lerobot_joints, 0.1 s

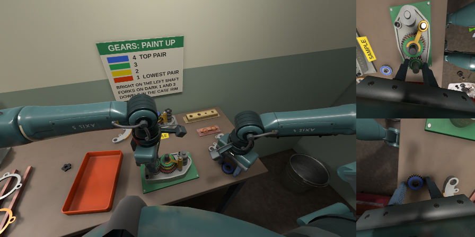R joints 79 70 -104 132 -110 74 -49, 310 -263 15, 0 0 -100, 92 39 0, 51. L joints 84 14 -94 106 -97 87 -18, 361 -15 78, 0 0 -100, -94 35 0, 35. Torso joints 352. Base. Camera 109 -22 496, 70 -20 -69, -27 -96 0
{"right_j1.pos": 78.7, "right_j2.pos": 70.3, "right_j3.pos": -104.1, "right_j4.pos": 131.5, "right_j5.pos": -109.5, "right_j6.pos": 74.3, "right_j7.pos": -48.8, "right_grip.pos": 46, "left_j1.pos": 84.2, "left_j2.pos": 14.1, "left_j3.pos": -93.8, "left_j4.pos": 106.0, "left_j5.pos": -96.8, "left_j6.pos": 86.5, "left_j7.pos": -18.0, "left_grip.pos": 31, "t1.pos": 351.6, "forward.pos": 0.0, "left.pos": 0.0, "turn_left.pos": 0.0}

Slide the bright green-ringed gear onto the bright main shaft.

{"right_j1.pos": 78.7, "right_j2.pos": 70.3, "right_j3.pos": -104.1, "right_j4.pos": 131.5, "right_j5.pos": -109.5, "right_j6.pos": 74.3, "right_j7.pos": -48.8, "right_grip.pos": 12, "left_j1.pos": 84.2, "left_j2.pos": 14.1, "left_j3.pos": -93.8, "left_j4.pos": 106.0, "left_j5.pos": -96.8, "left_j6.pos": 86.5, "left_j7.pos": -18.0, "left_grip.pos": 45, "t1.pos": 351.6, "forward.pos": 0.0, "left.pos": 0.0, "turn_left.pos": 0.0}
